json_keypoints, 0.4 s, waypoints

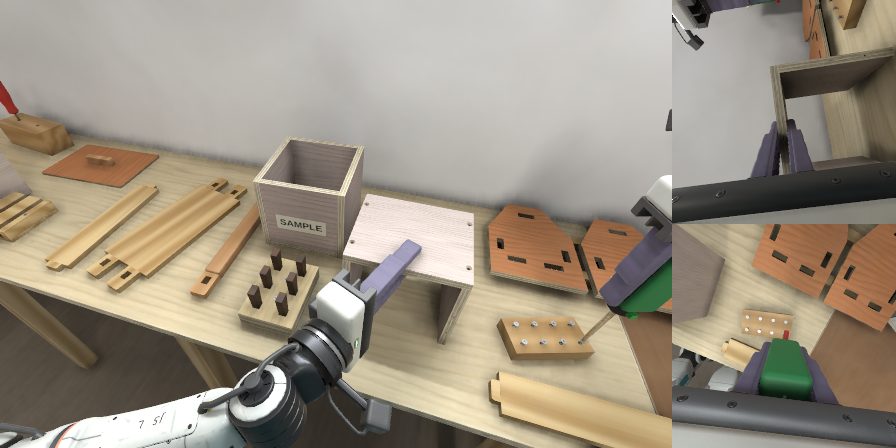R 390 -377 157, 1 0 -100, 0 -100 0, 42. L 455 -102 156, 76 -65 0, 0 0 -100, 12. Base. Head 0 43. Camera 152 0 499, 73 0 -68, 0 -100 0
{"right": {"points": [389.1, -376.5, 277.1, 390.1, -345.6, 157.1, 390.1, -407.5, 157.1]}, "left": {"points": [363.4, -24.3, 155.8, 454.7, -102.2, 140.1, 454.7, -102.2, 171.9]}, "base": [0.0, 0.0, 0.000], "head": [0.001, 0.751]}

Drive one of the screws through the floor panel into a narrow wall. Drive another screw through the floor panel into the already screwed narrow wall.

{"right": {"points": [390.4, -377.0, 271.6, 391.1, -351.3, 151.6, 391.1, -402.8, 151.6]}, "left": {"points": [363.2, -24.0, 145.6, 454.7, -101.6, 135.2, 454.8, -101.6, 155.2]}, "base": [-0.1, 0.0, 0.000], "head": [0.003, 0.751]}
